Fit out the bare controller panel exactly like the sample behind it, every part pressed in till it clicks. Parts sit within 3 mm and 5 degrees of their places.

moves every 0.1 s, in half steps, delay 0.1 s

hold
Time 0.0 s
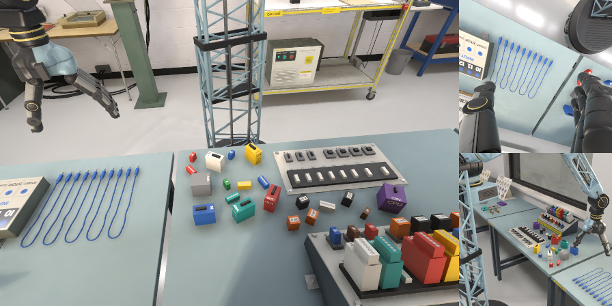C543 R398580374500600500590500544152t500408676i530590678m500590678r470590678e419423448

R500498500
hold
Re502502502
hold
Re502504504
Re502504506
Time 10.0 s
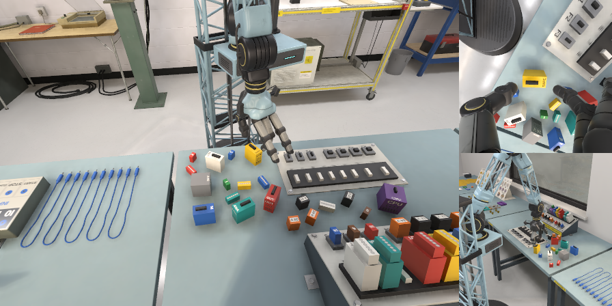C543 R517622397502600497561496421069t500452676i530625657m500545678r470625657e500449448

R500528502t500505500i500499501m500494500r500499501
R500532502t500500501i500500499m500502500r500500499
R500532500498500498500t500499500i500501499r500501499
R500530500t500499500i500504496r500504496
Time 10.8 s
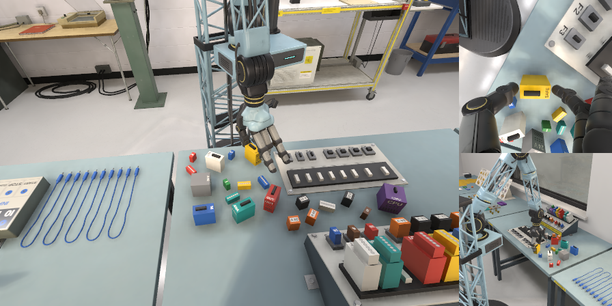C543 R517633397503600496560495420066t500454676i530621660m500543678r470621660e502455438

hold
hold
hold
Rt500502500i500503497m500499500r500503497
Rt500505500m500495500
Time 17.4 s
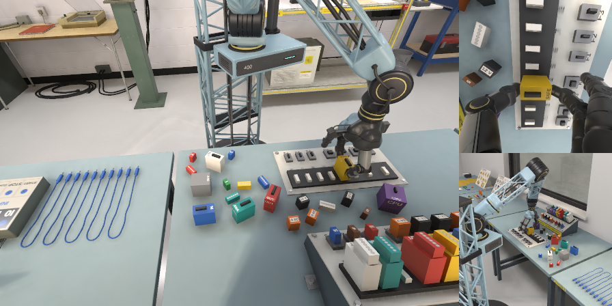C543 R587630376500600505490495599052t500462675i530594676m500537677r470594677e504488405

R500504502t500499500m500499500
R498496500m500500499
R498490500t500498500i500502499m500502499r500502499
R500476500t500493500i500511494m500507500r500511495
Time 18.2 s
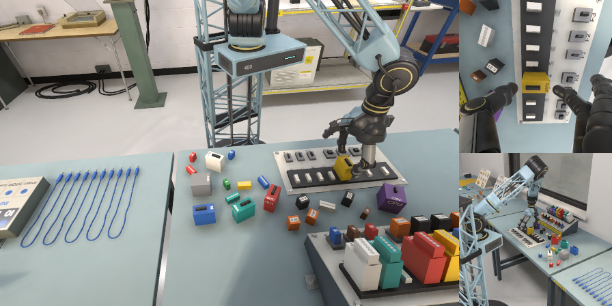C543 R588623375500600505493495600070t500452675i530612667m500546678r470611667e503484408

R572486420500536500500i500508494r500509493e557532473
R578506412498540500500r500505496e570546465
R572514418498536500500i500502498
R557514435498530500500r500501499
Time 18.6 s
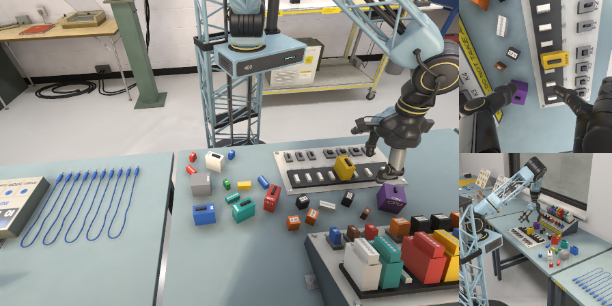C543 R601617360501600505515495599071t500452675i530624658m500546678r470623658e512489404

R544516452498522500500
R529514469496514500500i500503498
R517516479496510500500r500503497
R509516488498506500500i500502498
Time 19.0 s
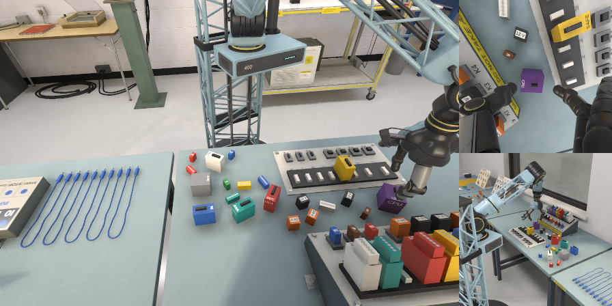C543 R611620350501600505532495595071t500452675i530623659m500546678r470622660e522496399

R506514494
R502512498
R500510502
hold
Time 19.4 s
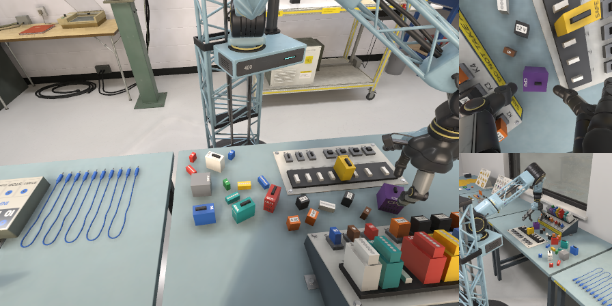C543 R612623348501600504534496594071t500452675i530625656m500546678r470622660e524499398

hold
hold
R500514500t500502501m500499501r500503497
R500528502t500503500i500499501m500496500
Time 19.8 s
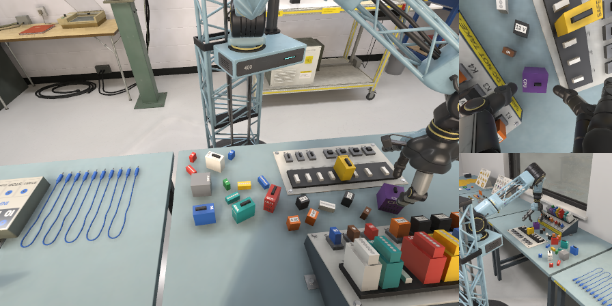C543 R612624348501600504534496594071t500452675i530625656m500546678r470622660e524499398

R500540502t500510499i500495505m500485498r500500499
R500538502t500501500i500499500m500499500r500503497
R498528500i500501499r500503497
R498518500r500503497
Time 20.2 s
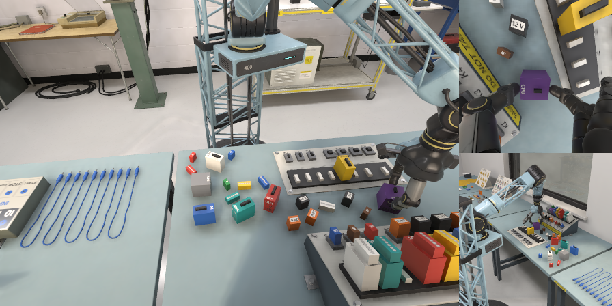C543 R612631349501600504534496594060t500456675i530622659m500539678r470619662e526502397

Rr500503497
R500502500r500503497
Rr500503497
R500500500500500498500
hold
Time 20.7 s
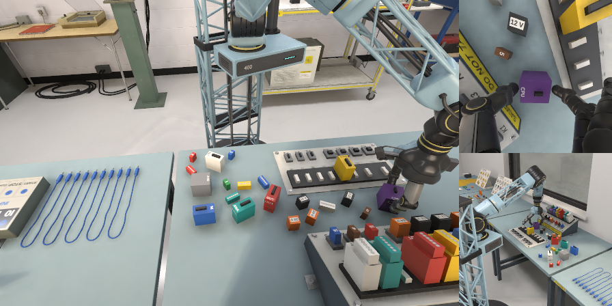C543 R612633349501600504534496594066t500454676i530625657m500543678r470617664e526503396

Rr500506495
Rt500503500m500497500r500509492
Rt500507500m500495500
Rt500505500m500495500
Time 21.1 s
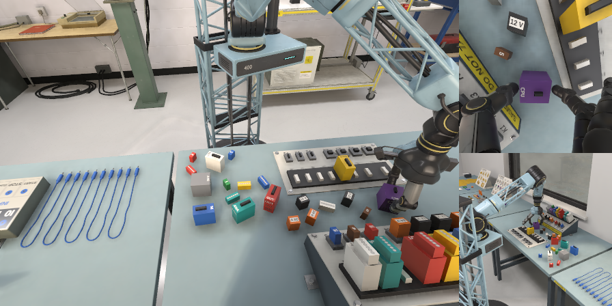C543 R612633349502600504534496594065t500455676i530625657m500543678r470618663e526503396

Rt500505500m500495500
Rt500499500m500495500
Rt500501500m500499500
Rt500513497i500496503m500481495r500503497
Rt500526493i500493506m500463487r500499500
Rt500535488i500493506m500452478r500496503
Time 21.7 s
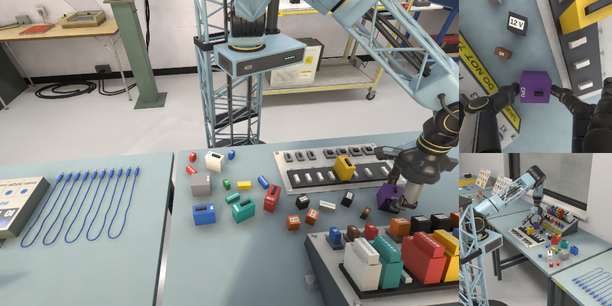C543 R612633349502600504534496594054t500460676i530624658m500536678r470619662e526503396

R500498500t500533489i500492506m500453480r500495504
R500486500500502500500i500492506r500496503
R500466500t500531490i500492506m500455481r500498502
R498454506500516500500t500530490i500492505m500456482r500498501
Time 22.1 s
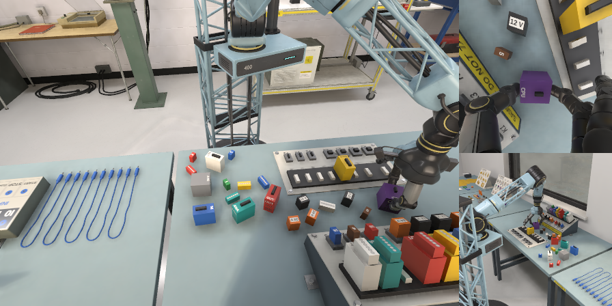C543 R612633349502600504535495594051t500462675i530614665m500536677r470611668e526503396

R497460514500538500500t500529491i500492505m500457483r500498501e497462518
R497472520500556500500i500492505e505458524
R497482524500566502500i500492505m500458483e511458525
R497484526500570500500
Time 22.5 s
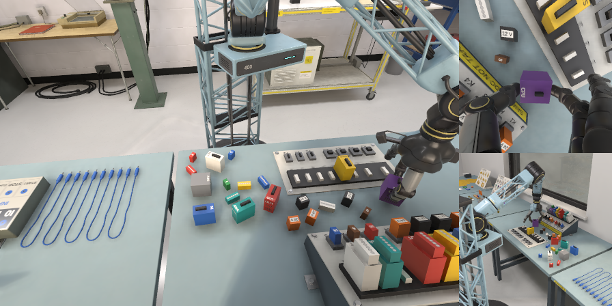C543 R612625351503600503555496584051t500461675i530604672m500536677r470604673e525495400

R497486528500570500500
R495490528500570500500
R497492528502570500500
R497492528502570500500
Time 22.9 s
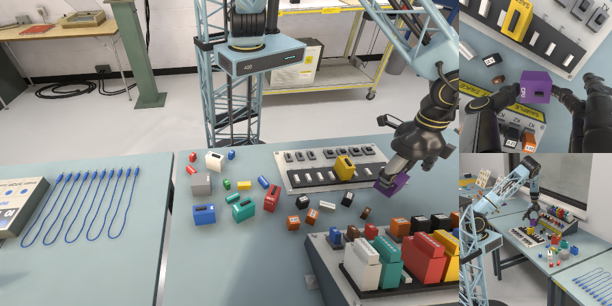C543 R611623355504600501585496553051t500461675i530599675m500536677r470604673e529486406

R495492526500570500500
R495492528500570502500
R497492528500570500500
R497494526500570500500
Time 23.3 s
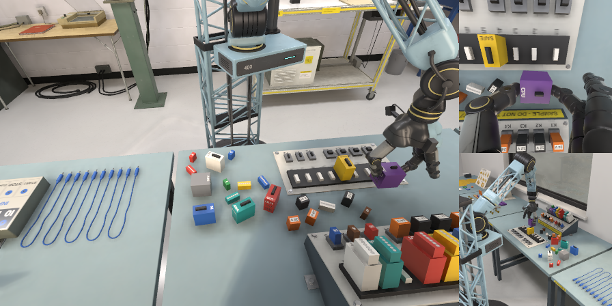C543 R610622362504600500600496500051t500461675i530599675m500536677r470604673e535478413

R495494528500570500500e528472535
R497494528500570500500
R497494528500570500500
R497494526500568500500
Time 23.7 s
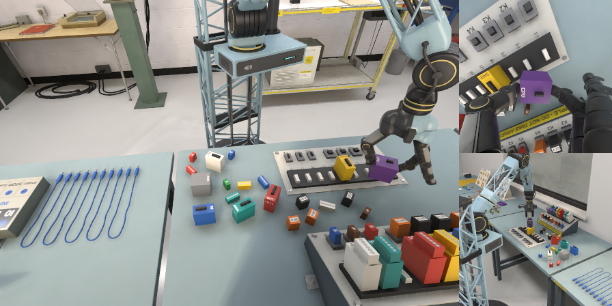C543 R610621367504600498588495452051t500461675i530599675m500536677r470603673e541472421

R497496528500568500500
R497496528500570500500
R497498528500570500500
R497500526500566502500
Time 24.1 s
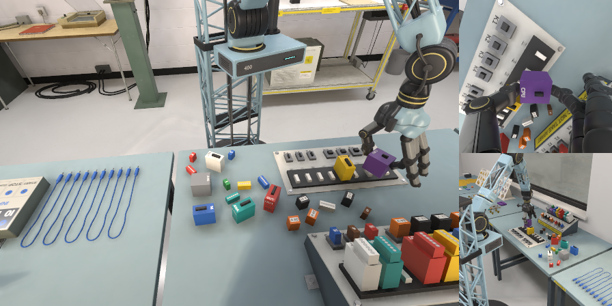C543 R609620373503600496554495416051t500461675i530599675m500536677r470603673e548467429

R495504524502560502500
R499506516500546500500
R498510510500528500500
R500510506500512500500
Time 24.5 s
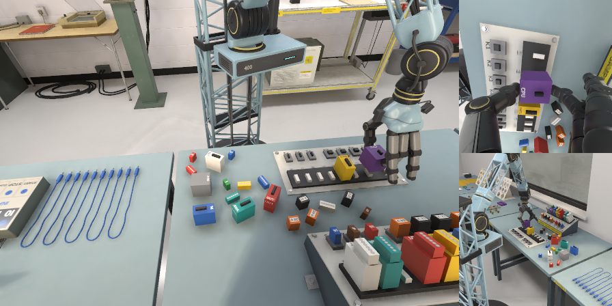C543 R609621377501600496515496401051t500461675i530599675m500536677r470603673e555465434

R500510502
R500506500
R498504500
R500502500
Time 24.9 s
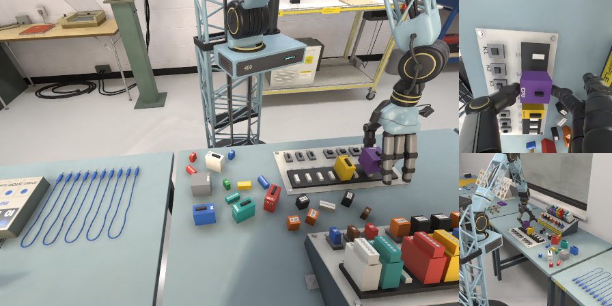C543 R609623378500600496510496401051t500461675i530599675m500536677r470603673e556466434

R500502500
hold
R500500500
hold
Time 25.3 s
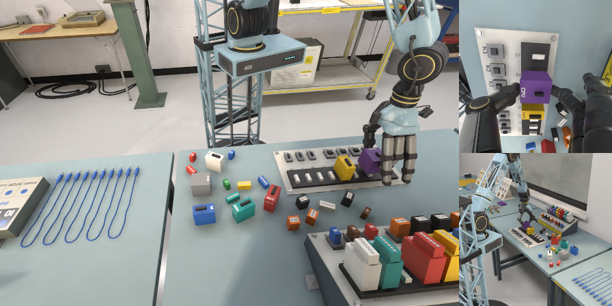C543 R609624378500600496510496401051t500461675i530599675m500536677r470603673e557466434

hold
R500510502498500500500
R498518502
R500522502
R500516500
R500514500
